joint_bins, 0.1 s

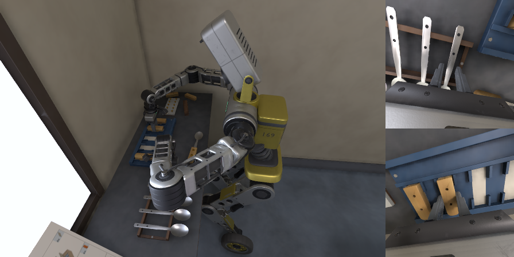R joints 88 18 -95 73 -91 84 -131, 517 -69 37, 0 0 -100, -12 99 0, 29. L joints 111 58 -125 131 -93 70 76, 327 221 33, 0 0 -100, 12 -99 0, 28. Torso joints 317. Base. Camera 68 722 792, 20 -72 -66, -97 -24 -3

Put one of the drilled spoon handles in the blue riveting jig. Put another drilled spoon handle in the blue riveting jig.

128 127 128 127 128 128 128 101 128 128 128 128 128 128 128 0 128 128 128 128
